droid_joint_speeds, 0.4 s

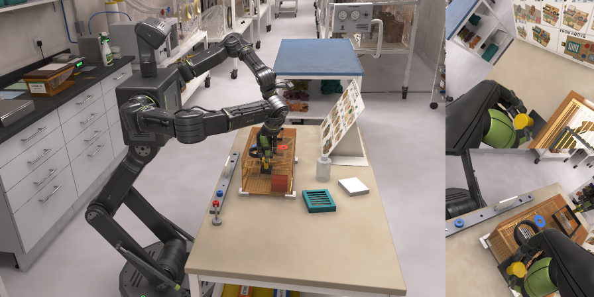R joints 101 40 -99 80 125 -83 -76, 490 -183 1002, 6 -17 -98, -40 90 -18, 21, tips 15 29 124, 22 64 125, 4 67 126, -13 60 122, -27 62 109. L joints 117 27 -119 97 93 -91 133, 500 175 1000, -6 -16 -98, -33 -93 18, 21, tips 17 -28 124, 22 -64 126, 4 -64 125, -12 -58 122, -27 -60 110. Torso joints 409. Base. Camera 608 -1460 1665, -19 88 -44, 98 18 -5

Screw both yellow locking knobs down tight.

[0.28, 0.31, -0.31, 0.60, -0.47, 0.83, 1.97, 0.94, 0.001, -0.002, 0.000, 0.000, -0.003, 0.000, 0.000, -0.002, -0.002, 0.000, 0.000, 0.000, 0.000, 0.000, 0.000, 0.01, 0.42, 0.06, 0.37, -0.46, 0.68, -1.73, 0.93, -0.003, 0.009, 0.003, -0.001, -0.007, 0.002, 0.000, 0.000, 0.000, 0.000, 0.000, 0.000, 0.000, 0.000, 0.000, 0.000, 0.000, 0.000, 0.002]
